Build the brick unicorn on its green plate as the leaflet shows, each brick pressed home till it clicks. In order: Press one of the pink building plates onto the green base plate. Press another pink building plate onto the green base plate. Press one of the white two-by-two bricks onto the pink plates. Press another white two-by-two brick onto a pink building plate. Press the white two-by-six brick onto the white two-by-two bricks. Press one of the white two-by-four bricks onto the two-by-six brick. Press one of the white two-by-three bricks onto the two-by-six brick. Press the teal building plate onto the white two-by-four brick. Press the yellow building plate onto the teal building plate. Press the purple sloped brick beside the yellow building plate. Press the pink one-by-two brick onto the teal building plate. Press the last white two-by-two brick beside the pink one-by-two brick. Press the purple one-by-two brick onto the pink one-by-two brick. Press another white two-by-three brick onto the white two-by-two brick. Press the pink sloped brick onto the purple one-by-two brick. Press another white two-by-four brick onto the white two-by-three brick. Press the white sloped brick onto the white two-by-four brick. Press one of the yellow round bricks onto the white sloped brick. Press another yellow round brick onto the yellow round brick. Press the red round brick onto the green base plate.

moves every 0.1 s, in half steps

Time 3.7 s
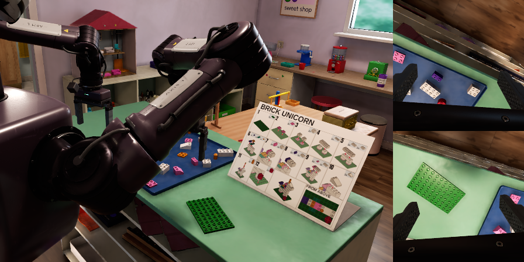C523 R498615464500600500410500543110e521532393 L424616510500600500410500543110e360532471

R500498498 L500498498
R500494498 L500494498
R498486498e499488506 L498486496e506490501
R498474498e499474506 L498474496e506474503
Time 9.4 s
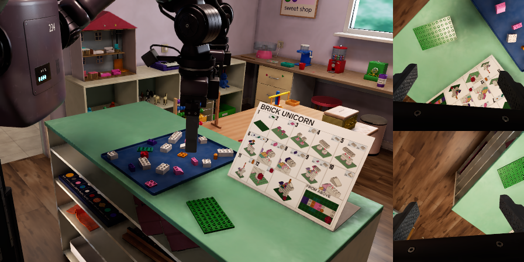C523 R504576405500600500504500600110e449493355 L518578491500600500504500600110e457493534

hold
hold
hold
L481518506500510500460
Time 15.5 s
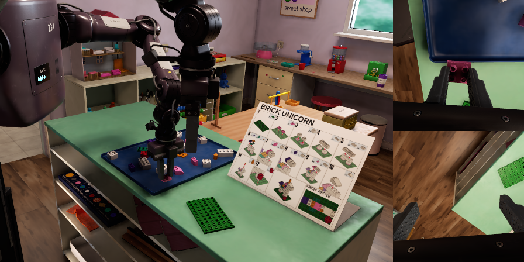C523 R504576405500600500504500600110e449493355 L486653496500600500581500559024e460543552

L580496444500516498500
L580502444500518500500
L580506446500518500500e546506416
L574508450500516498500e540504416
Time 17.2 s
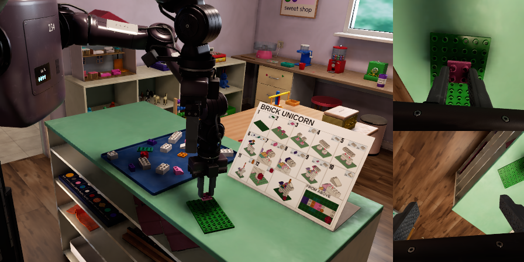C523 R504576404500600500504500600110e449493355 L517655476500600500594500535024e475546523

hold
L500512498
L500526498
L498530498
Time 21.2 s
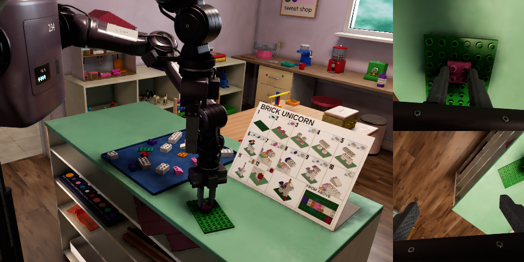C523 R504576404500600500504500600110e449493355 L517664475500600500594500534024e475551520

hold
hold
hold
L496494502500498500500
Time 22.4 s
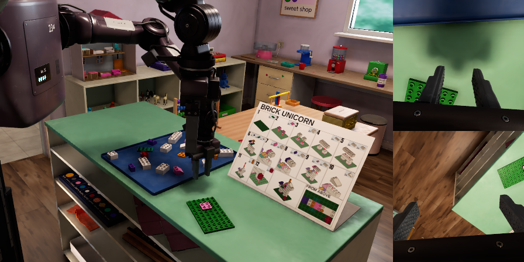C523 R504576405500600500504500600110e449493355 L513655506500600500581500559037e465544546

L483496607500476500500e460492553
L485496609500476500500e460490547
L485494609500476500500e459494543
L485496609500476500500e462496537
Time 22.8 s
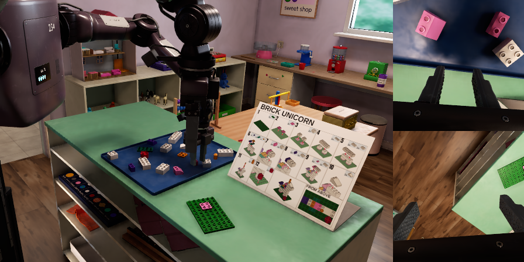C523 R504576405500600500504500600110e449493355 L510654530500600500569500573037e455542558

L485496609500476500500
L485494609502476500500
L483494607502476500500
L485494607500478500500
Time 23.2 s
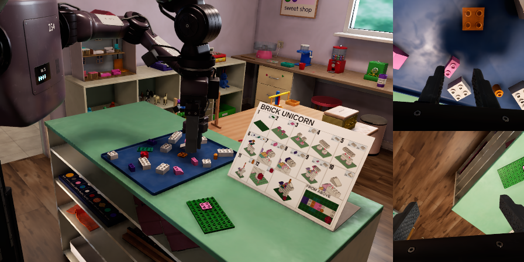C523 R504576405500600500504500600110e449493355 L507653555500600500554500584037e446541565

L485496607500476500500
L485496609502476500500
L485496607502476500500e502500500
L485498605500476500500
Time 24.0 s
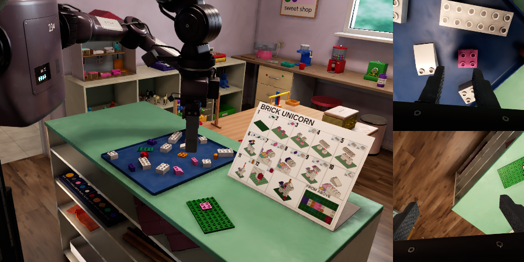C523 R504576405500600500504500600110e449493355 L502656598500600500520500598037e445547565

L496512515500488498500
L496502502
L496496499502500500500
hold
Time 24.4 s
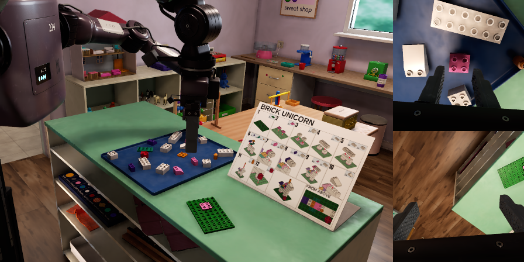C523 R504576405500600500504500600110e449493355 L502658601500600500515500599037e446549564

L498498496
L496504499
L496508499500498500500
L496510497
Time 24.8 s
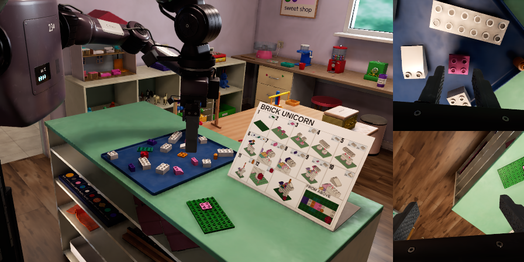C523 R504576405500600500504500600110e449493355 L501658601500600500515500599037e447550563

L496510497
L494510499
L494510499500498500500
L496514499
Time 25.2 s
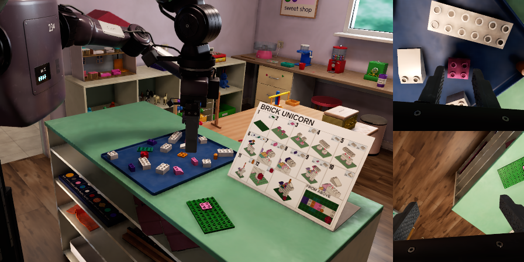C523 R504576405500600500504500600110e449493355 L501662601500600500514500599037e448552562

L496518497
L498512496
hold
hold
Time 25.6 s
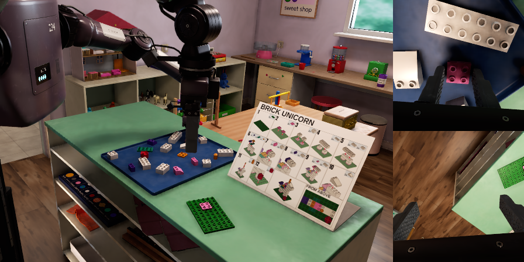C523 R504576405500600500504500600110e449493355 L501665601500600500513500599037e449555560

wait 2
L496496497
L495494495
L495494493
hold
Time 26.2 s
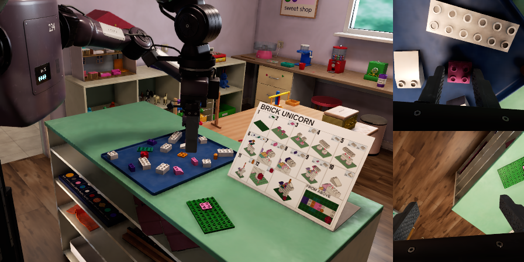C523 R504576405500600500504500600110e449493355 L501664601500600500513500599037e448554561

hold
hold
L496496497500500500463
hold
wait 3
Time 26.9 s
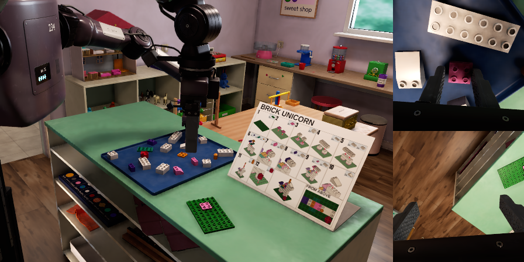C523 R504576405500600500504500600110e449493355 L501664601500600500513500599036e448554561

hold
hold
hold
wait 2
L498470496
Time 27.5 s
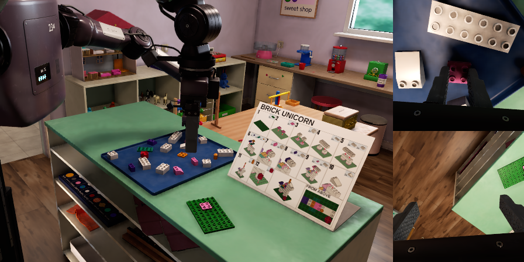C523 R504576405500600500504500600110e449493355 L501664600500600500513500599024e448554561

L499448490500502500500
L503452455500510500500
L507470414500518500500
L511482396500520500500e493474509
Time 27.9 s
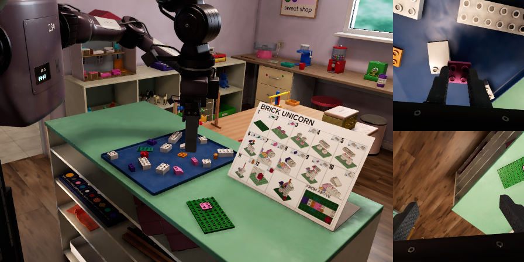C523 R504576405500600500504500600110e449493355 L503655589500600500522500597024e443546567

L513490392500520500500e506482499
L515494391500522500500
L515494393500522500500
L513494394500522500500
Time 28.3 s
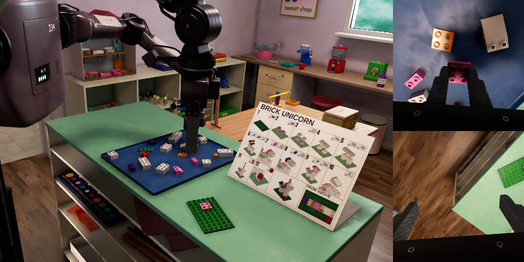C523 R504576405500600500504500600110e449493355 L507654565500600500538500593024e443543567

L511494394500522500500
L513494394498522500500e535496473
L513496394498522500500
L515500393500522500500
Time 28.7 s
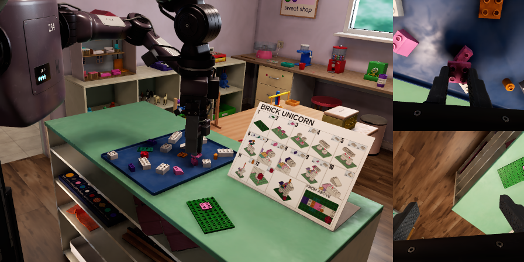C523 R504576405500600500504500600110e449493355 L510654542500600500553500585024e450542562

L513502394500520500500
L513502394500520500500
L511502394500522500500e552506445
L513502394500522500500
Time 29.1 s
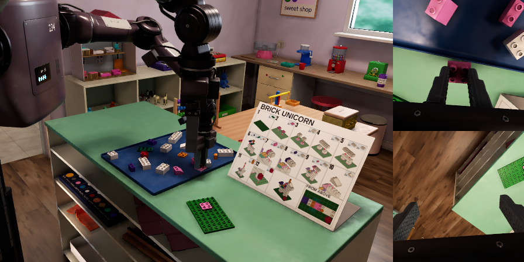C523 R504576405500600500504500600110e449493355 L514655519500600500566500575024e459544553

L515504393500522498500
L513508396500522498500
L513508396500522500500
L513510396500522500500e544514414
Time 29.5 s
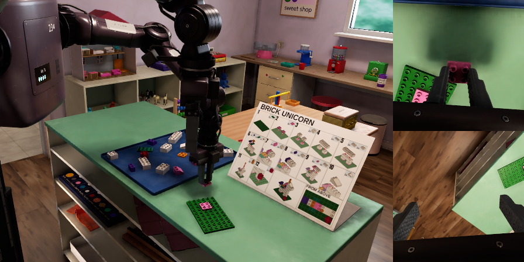C523 R504576405500600500504500600110e449493355 L517657499500600500576500565024e469547539

L513510396500520500500
L513508396500520498500
L511510396500522500500
L510508404500522500500
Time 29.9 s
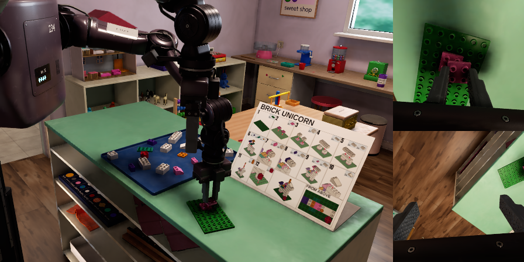C523 R504576404500600500504500600110e449493355 L521659476500600500586500551024e475550520

L509508414500522498500
L508506433500522498500
L504504453500520500500
L501500478498512500500
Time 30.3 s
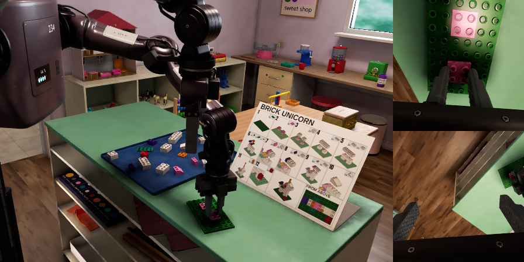C523 R504576404500600500504500600110e449493355 L523661459500600500594500535024e477553505

hold
L499498504
hold
hold
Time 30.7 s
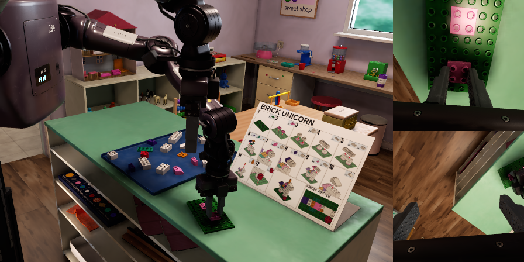C523 R504576404500600500504500600110e449493355 L523661459500600500594500535024e477553504

L496500502e501498488
L495502505502498500500
L495504505
hold
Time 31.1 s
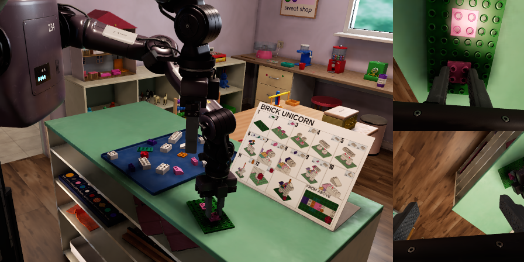C523 R504576404500600500504500600110e449493355 L523662460500600501593500536024e477552503

L496502502
hold
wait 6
L498498502
L499498506
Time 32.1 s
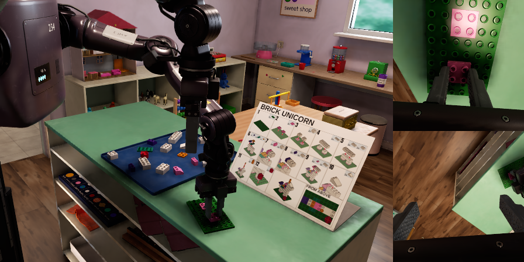C523 R504576404500600500504500600110e449493355 L523662460500600501593500536024e477553503

hold
hold
L496500502
hold
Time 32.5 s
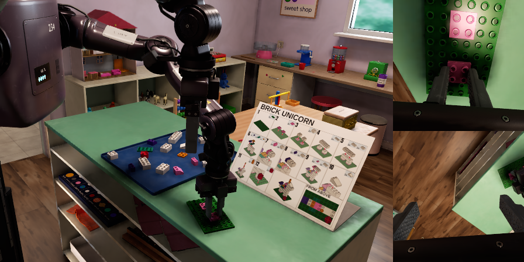C523 R504576404500600500504500600110e449493355 L523662460500600501593500536024e477553504

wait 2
L496500500
L496504500
L498508500
L496516500
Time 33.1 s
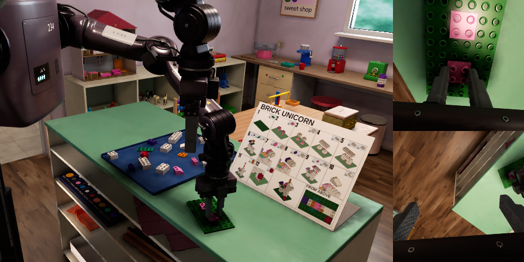C523 R504576404500600500504500600110e449493355 L523663460500600500593500536024e477553503

L496524500
L496528500500502500500
hold
L496522500
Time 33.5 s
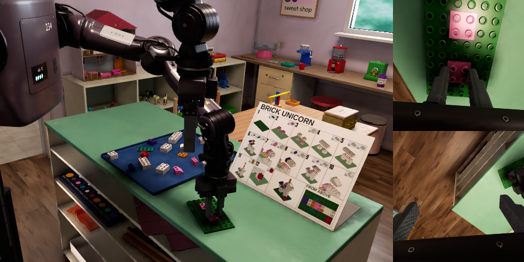C523 R503576405500600500504500600110e449493355 L523663460500600500594500535024e476554503

L496514500
L496512500
hold
hold
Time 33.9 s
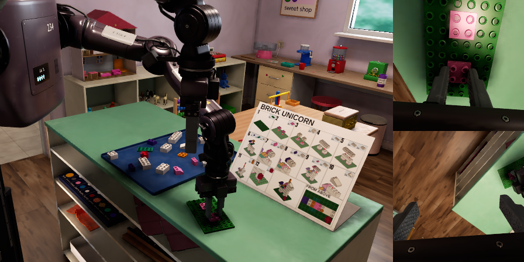C523 R504576404500600500504500600110e449493355 L523663460500600500594500535024e477553504

L496502500
L496496500
L496494500
hold
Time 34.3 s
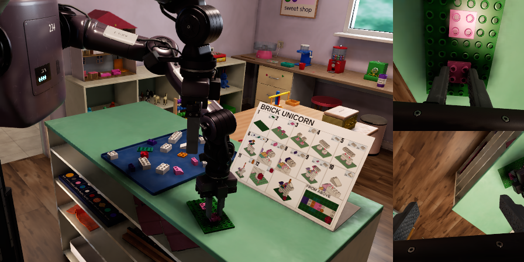C523 R505576404500600500504500600110e449493355 L523663460500600500594500535024e477553504

hold
hold
hold
hold
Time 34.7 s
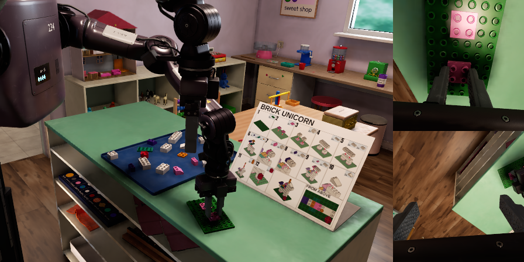C523 R504576404500600500504500600110e449493355 L523662460500600500594500535024e477553504

hold
hold
L498506500
L498512500500498500500
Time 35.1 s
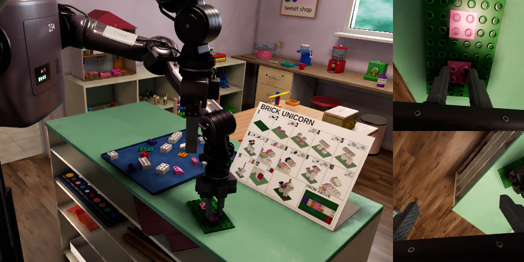C523 R504576404500600500504500600110e449493355 L523663460500600500594500535024e477553504

L498516500
L496522502
L496522502
hold
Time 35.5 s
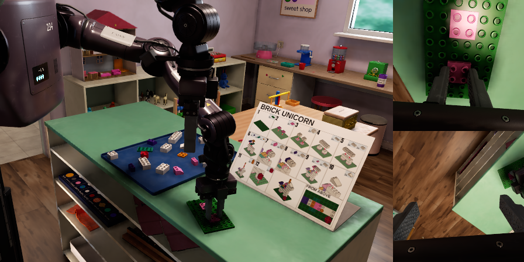C523 R503576404500600500504500600110e449493355 L523664460500600500593500536024e476554502

L496512502
L496504502
hold
hold
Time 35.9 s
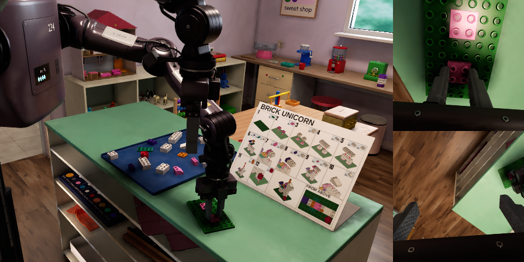C523 R504576404500600500504500600110e449493355 L523664460500600500593500536024e476554503

hold
L496502502500500500514
L496500502
hold
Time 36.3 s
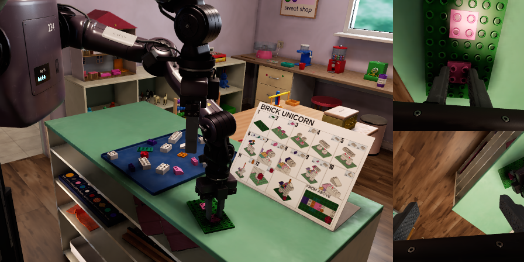C523 R504576404500600500504500600110e449493355 L523664460500600500593500536024e476554503

L496498502
hold
hold
hold
L496494502
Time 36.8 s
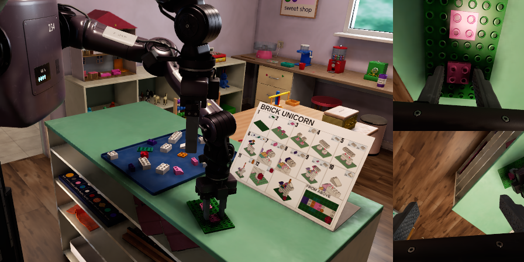C523 R504576404500600500504500600110e449493355 L523664460500600500593500536038e476554503

L496480513500502498500
L498464529500504498500
L497462561500506500500
L493470592500508502500e497466571
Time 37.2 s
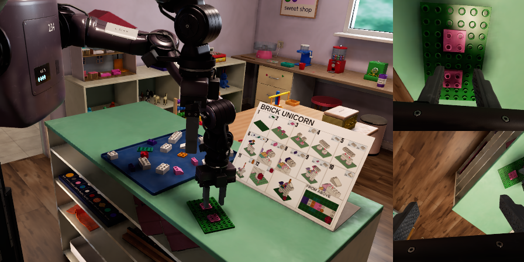C523 R504576404500600500504500600110e449493355 L523658467501600500594499533038e477549512

L493478606500508500500e492468578
L495484607500508500500e483474575
L495490605500510500500
L495492605500510500500
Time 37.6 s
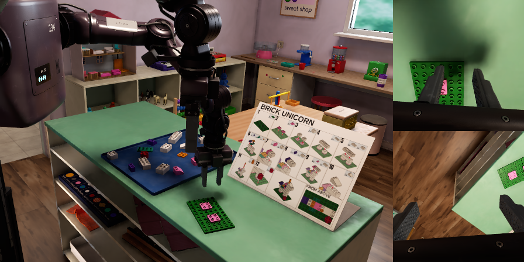C523 R504576405500600500504500600110e449493355 L522654493501600500597499526038e473543530

L495494605500508500500
L495494605500508500500
L493494606500508500500e479486545
L493496606500508500500e477490541
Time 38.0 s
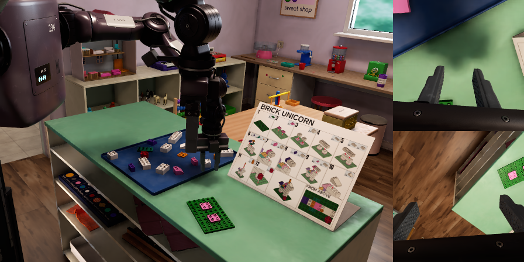C523 R504576405500600500504500600110e449493355 L521653516500600500598500519038e467540543

L495496605500508500500e473506542
L495500605500508500500
L494506597500508500500
L496510585502508500500e486520516
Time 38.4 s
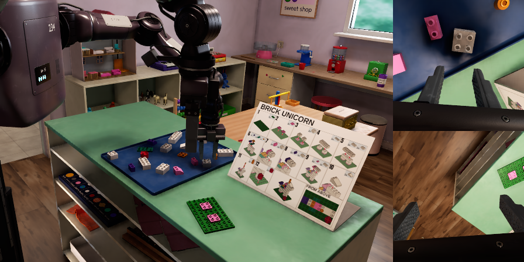C523 R504576405500600500504500600110e449493355 L520654539500600500599500513038e460540552

L495516561502508500500
L495518537500508500500
L498510516
L499502504
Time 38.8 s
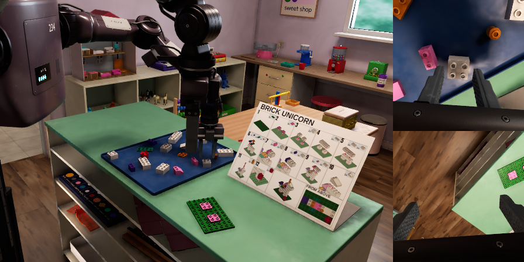C523 R504576405500600500504500600110e449493355 L520657546500600500600500509038e459543554

L498498496
hold
hold
hold
L498498496
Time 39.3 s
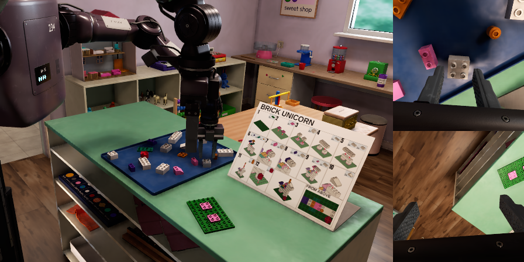C523 R504576405500600500504500600110e449493355 L520657546500600500600500509038e459543554

L497498494
L497498494
hold
hold
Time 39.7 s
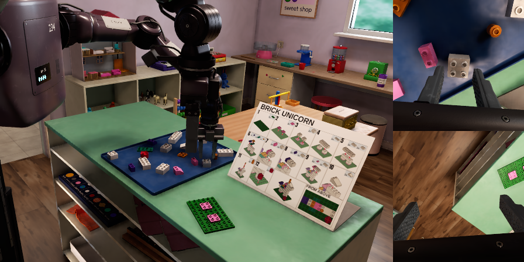C523 R504576405500600500504500600110e449493355 L520658545500600500600500509038e459543554

L498512498
L498528498
L496532499
L498524498
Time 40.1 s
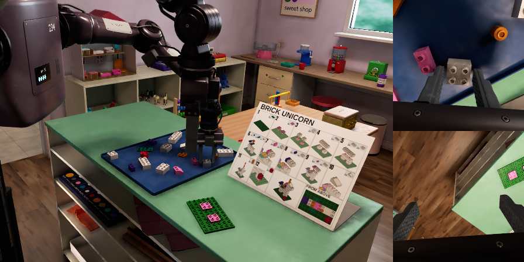C523 R504576405500600500504500600110e449493355 L520663546500600500600500509038e460547552

L498512498
hold
hold
L496496499502498500462
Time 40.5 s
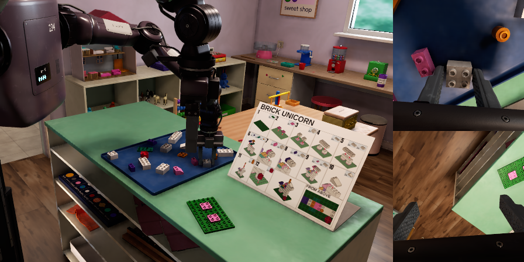C523 R504576405500600500504500600110e449493355 L520665545500600500600500509038e460548551

hold
L498498498500500500500
hold
L498494498
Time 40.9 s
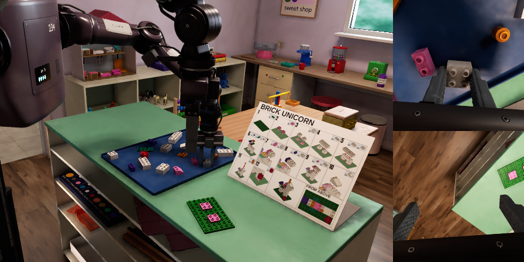C523 R504576405500600500504500600110e449493355 L520664545500600500600500509030e460548551

L498472498
L497450492
L495452456500496500500
L492466418500492500500
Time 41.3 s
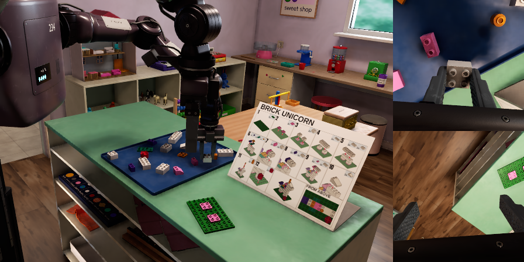C523 R504576405500600500504500600110e449493355 L520656539500600500599500512030e459544554

L493478398500490500500e521492475
L495486394500490500500
L493494394500490500500
L493500394500490500500
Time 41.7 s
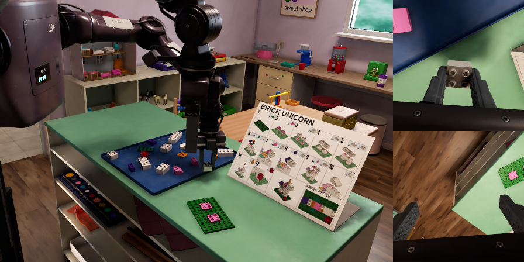C523 R504576404500600500504500600110e449493355 L519654516500600500598500519030e463543548

L493504396500490500500
L493508394500490500500
L493512396500490500500e534518433
L493514398500492500500
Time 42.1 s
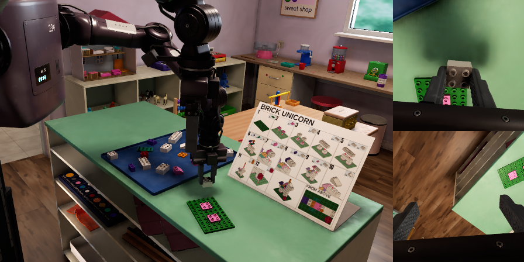C523 R504576405500600500504500600110e449493355 L518656493500600500596500527030e470547537

L494514404500492500500
L493514414500490500500
L494510434498490500500
L494506454498490498500
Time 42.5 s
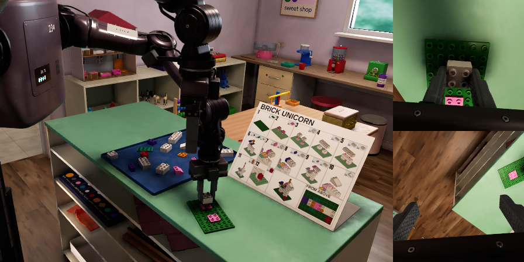C523 R504576404500600500504500600110e449493355 L518659476500600500594500533030e474551524

L495504478
hold
L498498502500500500500
hold
hold
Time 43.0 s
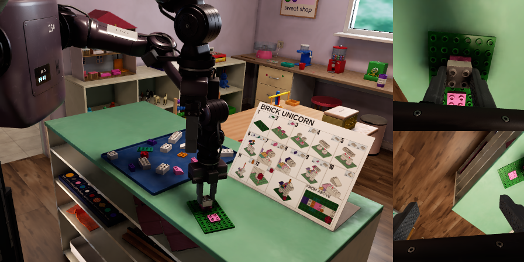C523 R504576404500600500504500600110e449493355 L517660475500600500594500535030e474553523

L498500502
L498502502
L498504502
hold
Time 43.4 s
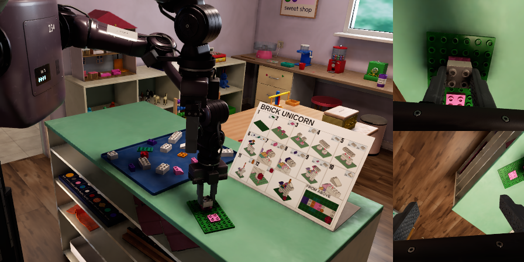C523 R504576404500600500504500600110e449493355 L518661475500600500594500535030e474553522

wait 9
L496500502
hold
hold
hold
L498504500
